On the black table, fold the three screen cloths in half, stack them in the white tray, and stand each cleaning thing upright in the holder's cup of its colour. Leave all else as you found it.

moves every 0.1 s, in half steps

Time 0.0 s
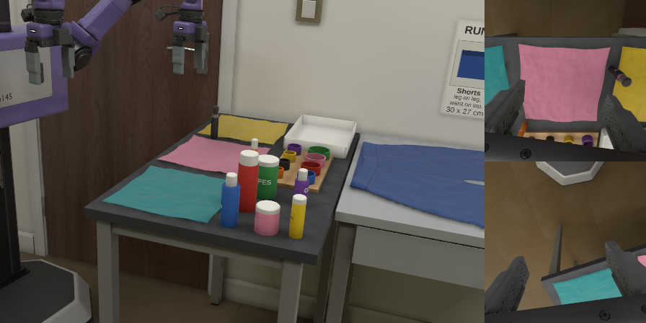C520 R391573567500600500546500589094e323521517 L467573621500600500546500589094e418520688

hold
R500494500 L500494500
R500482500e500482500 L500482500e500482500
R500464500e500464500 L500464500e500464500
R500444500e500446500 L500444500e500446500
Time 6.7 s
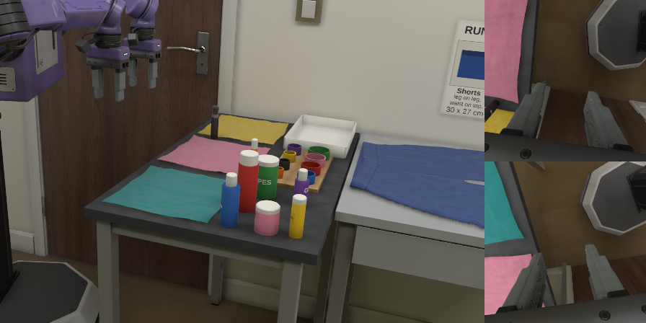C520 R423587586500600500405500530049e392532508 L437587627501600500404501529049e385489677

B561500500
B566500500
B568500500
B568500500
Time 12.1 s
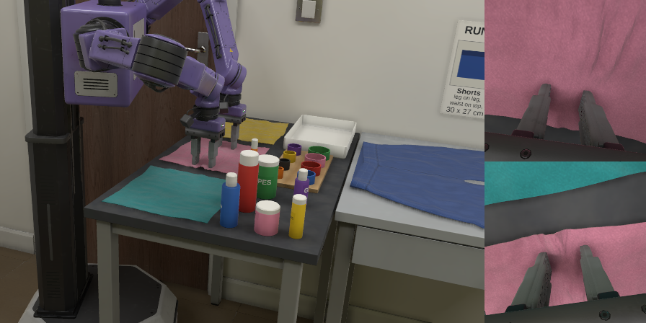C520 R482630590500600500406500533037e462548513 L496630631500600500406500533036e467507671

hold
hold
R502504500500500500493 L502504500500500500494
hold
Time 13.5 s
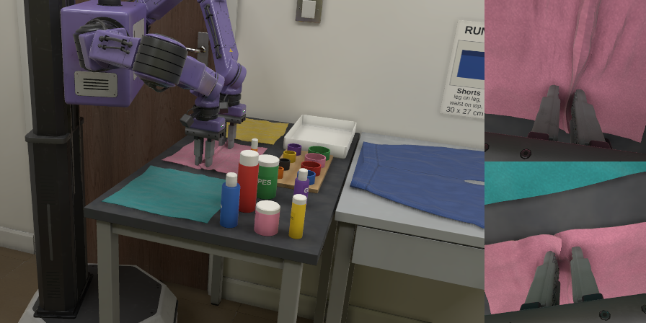C520 R482630590500600500405500533019e463548513 L496630631500600500405500533018e467507671

R502506500500502500493 L502504500500500500493
hold
L502506500
R502504498500500500500
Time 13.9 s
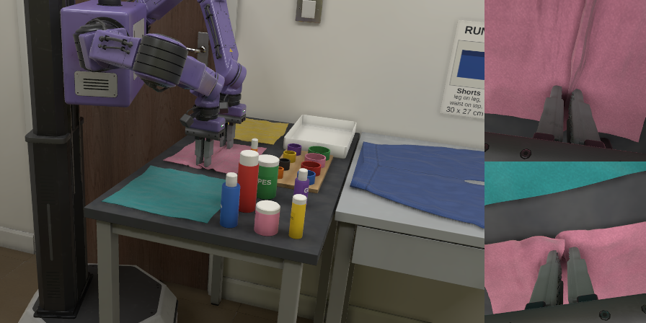C520 R482630590500600500406500533013e463548513 L496630631500600500405500533011e467507671

R502504498500500500495 L502506500500500500496
hold
R504506498
hold
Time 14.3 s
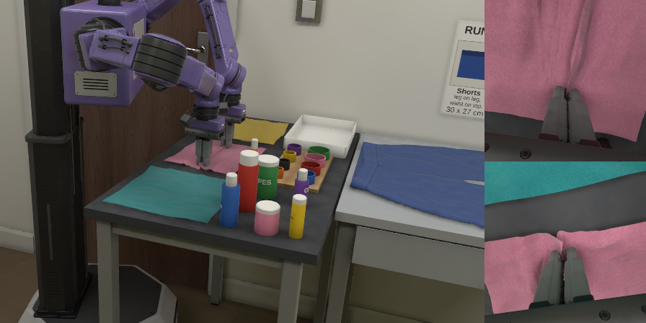C520 R482630590500600500406500533008e463548513 L496630631500600500405500533006e467507671

L502506500500500500495
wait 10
R504504498
hold
R504506498
hold
hold
hold
hold
hold
hold
hold
R504504498
hold
R504506498
hold
hold
hold
hold
hold
hold
hold
R504504498
hold
R504506498
hold
hold
hold
hold
hold
hold
hold
hold
R504504498
hold
R504506498
hold
hold
hold
hold
hold
hold
hold
hold
R504504498
hold
hold
L504504500
R504502498 L504502500
R504500498 L504500500
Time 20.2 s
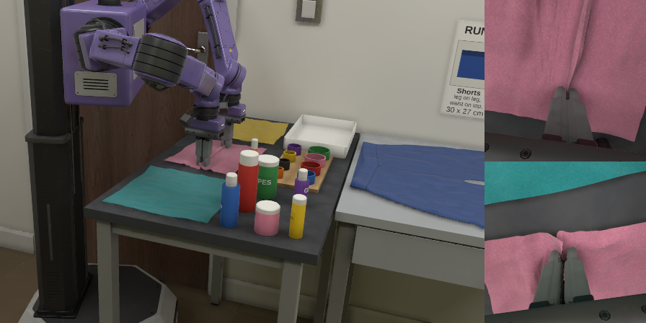C520 R481630590499600500406499533008e463548513 L496630631500600500406500533002e467507671

R504496498 L504496500
R504494498 L502492500
R502486498500500500495 L500486500
R500472498 L498472500
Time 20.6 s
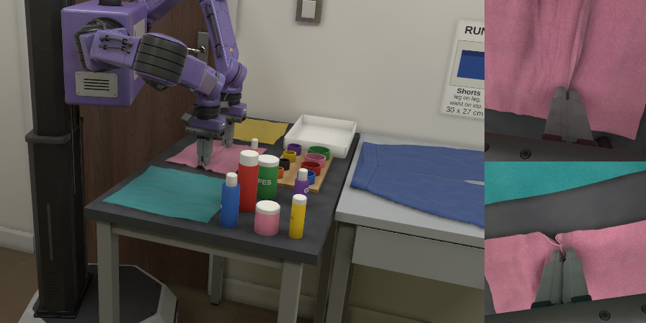C520 R482629590499600500406500533003e462547513 L496629631500600500405500533002e466507671

R500456500 L500456500
R500446500500500498500 L500446500
R500442500 L500440500
R498440500 L498440500
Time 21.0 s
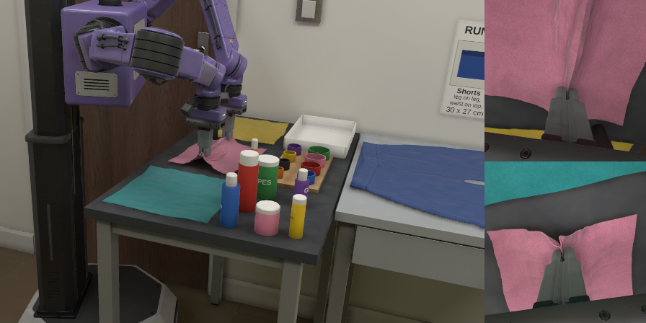C520 R482623590500600500406500533003e461544512 L496623631500600500405500533002e463503674

R498440500e486480495 L500438500
R500438500 L500438502
R500438500 L500438502e481476530
R502438500 L500438502
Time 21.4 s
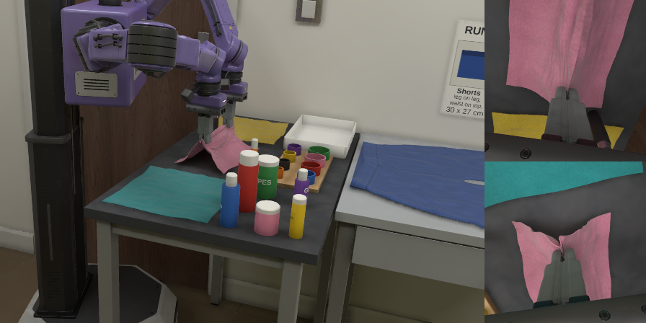C520 R482613590500600500406500533003e458540511 L496613631500600500405500533002e460498677

R502440500 L502440502
R504440502 L504440504
R508440505500500498500 L508440505
R511440507 L511440507500500498500
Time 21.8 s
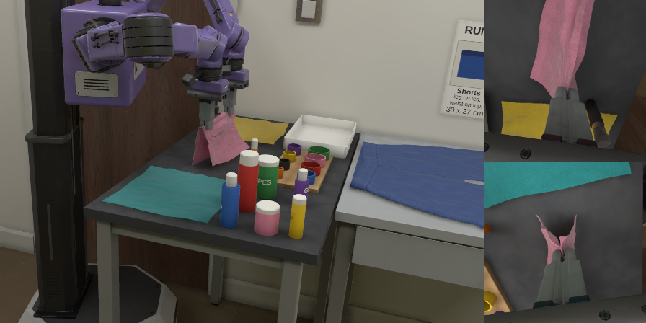C520 R483603590501600500406500533003e457536511 L497603631500600500406500533002e456494682

R515442509498500496500 L515440509500500496500
R519442512497500494500e507474513 L519442512499500494500
R523446512497498494500 L521446514499500494500
R521452512497498494500 L521454514
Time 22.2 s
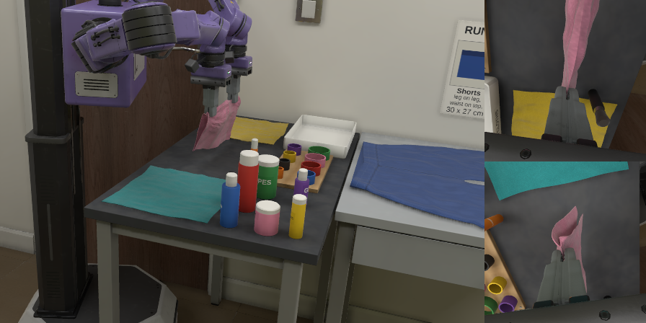C520 R485595592503600499406503533003e457532513 L499594632503600499406503533002e453492685

R517462510 L517462512498500496500e492492521
R511476507 L511476507
hold
hold
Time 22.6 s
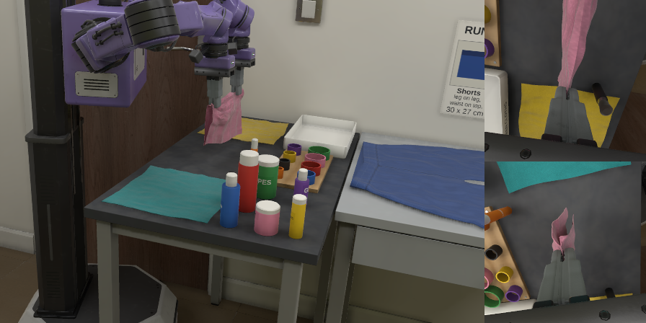C520 R488590593505600499405505532003e458530514 L501590634504600498406505533002e452490688

hold
hold
hold
Le491496487
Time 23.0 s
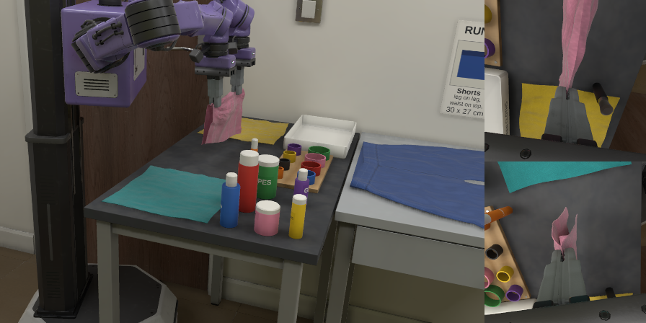C520 R488590593505600499405505532003e458529514 L502590634505600498406505533002e452490688

Le478490472
Le468488457
hold
Le478494472
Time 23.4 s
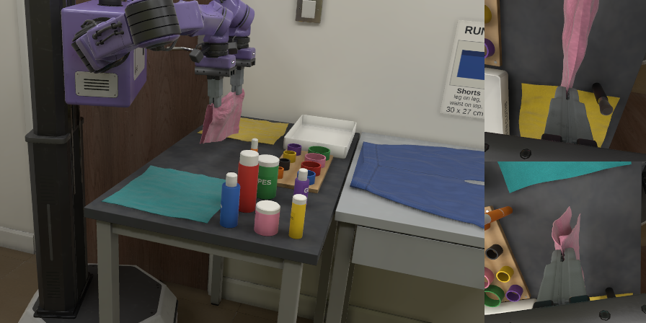C520 R488590593505600499405505532003e458529514 L501590634505600498406505533002e448489684

hold
hold
hold
hold
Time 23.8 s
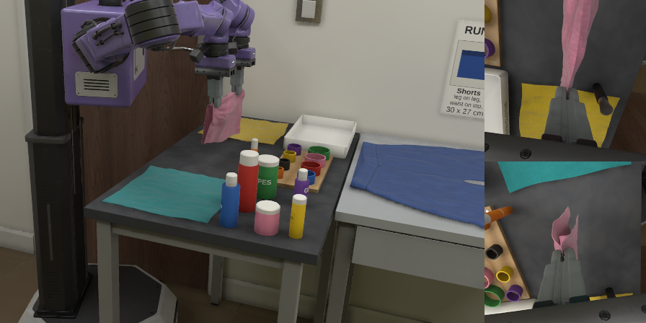C520 R488590593505600499405505532003e458530514 L502590634505600498406505533002e447489682

hold
R512498505500500498500 L513498507500500498500
R527496510498500496500 L527496514500498496500
R550494521497498492500 L548494524499498492500
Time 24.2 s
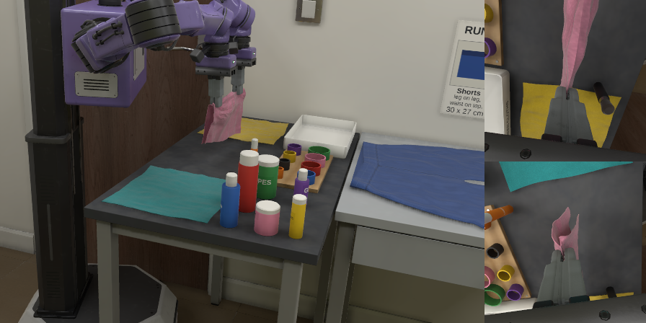C520 R489589593506600499405506532003e459529515 L503589634505600498406506532002e447489682

R570492528497498490500 L565492532497496490500
R581492535497498488500 L577492537497496488500
R587492538497498488500e548490550 L583492539497496488500
R589492538495498486500e548494550 L585492540497498488500
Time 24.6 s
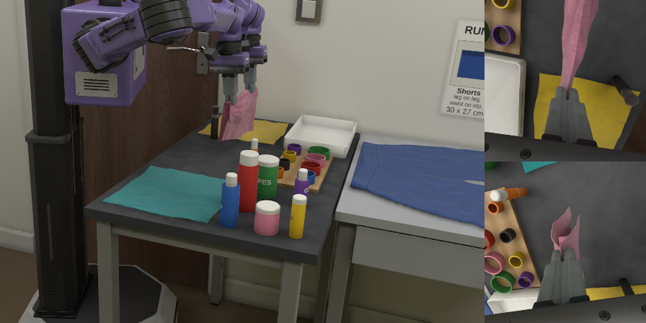C520 R500588598511599497406511531003e465527521 L513588639510599497405511530002e450490684

R589492538495496486500e548498552 L587490540497498486500
R589492538495496486500 L585492540495496486500
R589494540495496486500 L585494542495496486500
R589496540495498486500 L585498542495498486500e532518523
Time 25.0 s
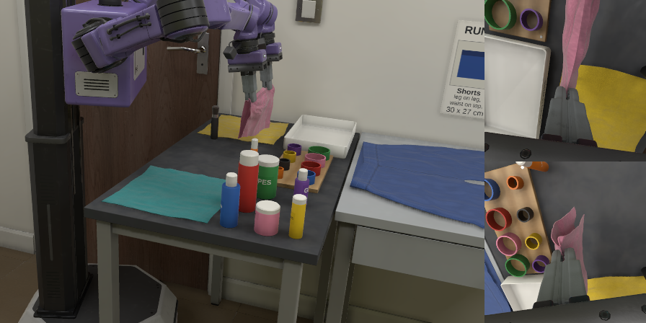C520 R513587604517598495406518529003e472526529 L526587645517598495406518529002e454492686

R589500540495500484500 L586500544495498484500e532522525
R589502542496500482500 L586504544495500484500e534524525
R589506542496500482500 L588506544496500482500e532524523
R586506544496500482500 L586506544496500482500e534526521
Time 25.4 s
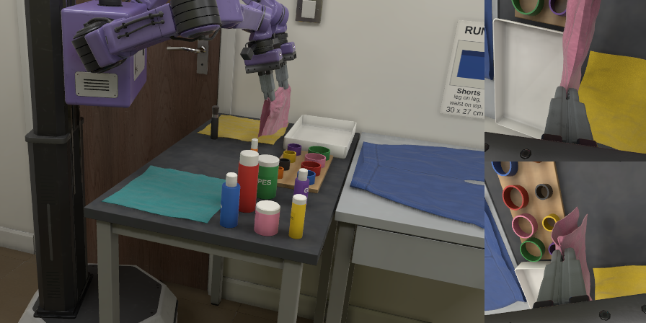C520 R526588610525597492408526528003e478526538 L539587652525597492408526528002e459496690

R586508544496500482500 L586508544496500482500
R586508544494500481500e533518563 L586508544496498482500
R589508542494500481500 L586508544496500482500
R589508542494500481500 L586508544496500482500
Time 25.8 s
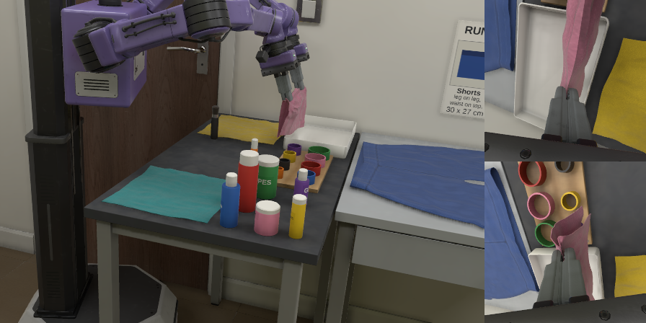C520 R539589617533594490410535528003e483528548 L552589658533594490410535527002e464500693

R589508542496498482500 L586508544496500482500
R586510544496498482500 L586510544496500482500
R586508544496500482500e522526570 L586508546496500482500
R586508544496500482500e520530572 L586508546496500482500
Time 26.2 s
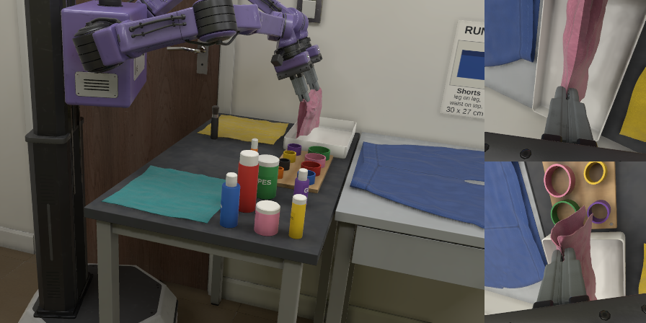C520 R552590623541590488414543526003e486531559 L565590665542590488414543526002e470506697

R586508544494500481500e517532578 L586508544494500481500
R587508542494500481500e513534579 L584508544496498482500
R587508542494500479500 L584508544496498482500
R587508542496500480500 L584508544496500482500
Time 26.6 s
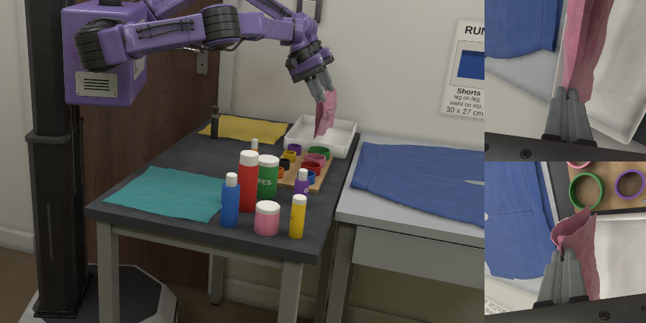C520 R565591630549586485418551525003e489536571 L578591671549586485418552525002e475514700

R585508542496500482500 L584508544495500484500
R575506537495500484500 L575506539495500486500
R560504529495500486500 L559504531495500488500
R539500517 L538502521
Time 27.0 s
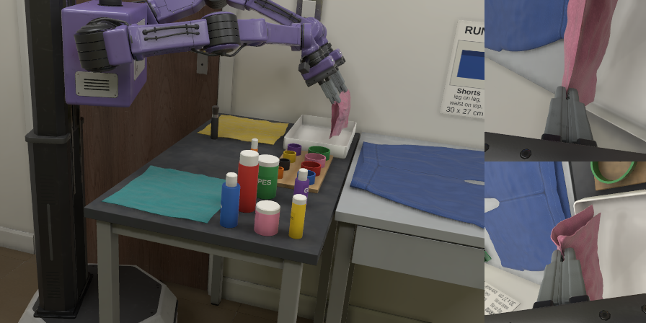C520 R577593636556581483422558524003e488541585 L590593677556581483422558524002e480523702

R519500510
R508498503
hold
L500500500
